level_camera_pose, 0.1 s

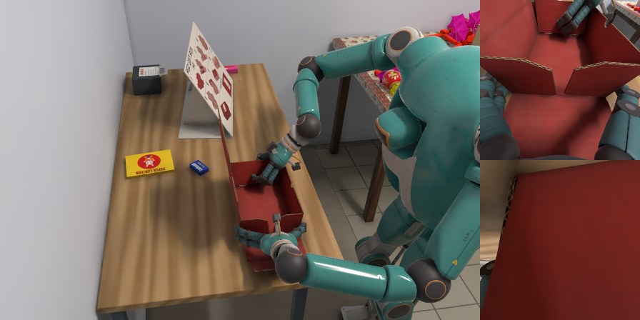R 39 892 1030, -67 73 -14, 12 -8 -99, 22, tips 0 -29 130, 12 12 129, -12 9 129. L 78 888 820, -14 45 88, 99 0 15, 126, tips 0 91 135, 12 -91 136, -12 -86 139. Base. Camera 915, 0 62 78, 100 0 0
R510723507433573486512492401022t500500500i500500500m500500500 L519722455486545588599500515126t500500500i500500500m500500500 B500500500

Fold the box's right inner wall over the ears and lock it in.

R510723507433573486512492401021 L519722456486545588599501515126t500498501i500502501m500501501
